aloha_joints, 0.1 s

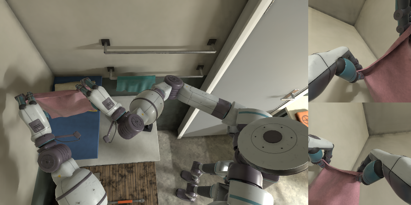R joints 104 10 -62 94 -26 -90 61, 832 62 1590, 92 -31 -25, 24 -9 97, 0, tips 22 48 154, 30 65 155, 5 60 154. L joints 111 41 -73 71 24 3 64, 989 180 1587, 81 -52 -26, -22 14 -97, 0, tips 21 -46 154, 31 -64 155, 6 -59 154. Torso joints 524. Base. Camera 467 364 2227, 10 -48 -87, -93 -35 8
[1.942, 0.722, -1.270, 1.238, 0.425, 0.057, 1.112, 0.00, 0.021, -0.046, 0.154, 0.031, -0.064, 0.155, 0.006, -0.059, 0.154, 1.814, 0.176, -1.091, 1.643, -0.455, -1.577, 1.060, 0.00, 0.022, 0.048, 0.154, 0.030, 0.065, 0.155, 0.005, 0.060, 0.154, 0.524, 0.000, 0.000, 0.000]

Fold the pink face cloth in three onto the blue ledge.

[1.942, 0.722, -1.271, 1.237, 0.426, 0.057, 1.112, 0.00, 0.025, -0.078, 0.141, 0.028, -0.042, 0.146, 0.006, -0.051, 0.149, 1.813, 0.175, -1.091, 1.643, -0.455, -1.575, 1.060, 0.00, 0.024, 0.078, 0.142, 0.028, 0.044, 0.147, 0.006, 0.052, 0.150, 0.524, 0.000, 0.000, 0.000]
